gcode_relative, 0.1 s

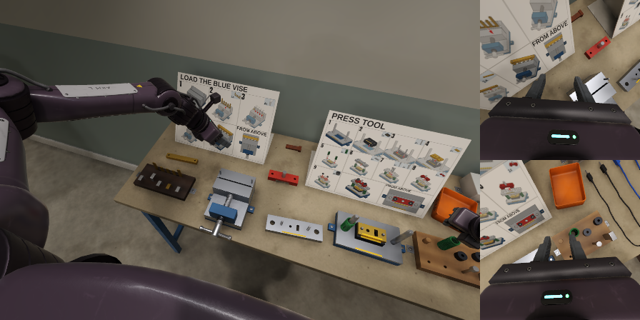R 534 -477 1008, 45 -21 -87, -44 -90 -1, 37. L 613 253 1043, 42 -35 -84, -64 -77 0, 57. Base. Camera 127 23 1618, 57 20 -80, 32 -95 0

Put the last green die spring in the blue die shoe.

T1 G91 G1 X2.2 Y-14.7 Z-10.5 A0.1 B0.1 C-1.4 S36.7
T2 G91 G1 X0.0 Y-0.4 Z0.1
